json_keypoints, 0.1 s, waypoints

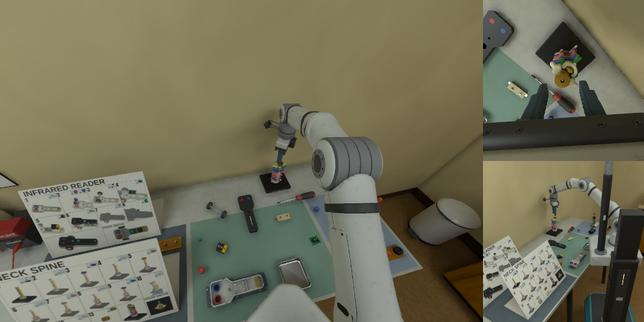R 494 543 219, 1 0 -100, 92 39 1, 44. Base. Head 50 46. Camera -25 212 796, 45 53 -72, 77 -64 0
{"arm": {"points": [492.8, 543.1, 339.1, 464.3, 530.2, 218.9, 523.6, 555.5, 219.4]}, "base": [0.0, 0.0, 0.000], "head": [0.873, 0.805]}

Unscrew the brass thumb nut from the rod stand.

{"arm": {"points": [492.8, 543.0, 337.1, 464.3, 530.2, 216.9, 523.6, 555.5, 217.4]}, "base": [0.3, 0.0, 0.000], "head": [0.861, 0.802]}
